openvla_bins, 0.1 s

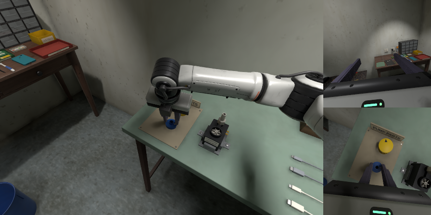R 37 44 595, 11 47 88, 94 23 -24, 33. L -660 64 -35, -79 -38 48, 61 -56 56, 128. Base. Head -12 45. Camera 488, 0 -71 -71

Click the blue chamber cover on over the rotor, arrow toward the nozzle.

128 128 129 128 128 128 66 128 128 128 128 128 128 255 128 128 128 128 128
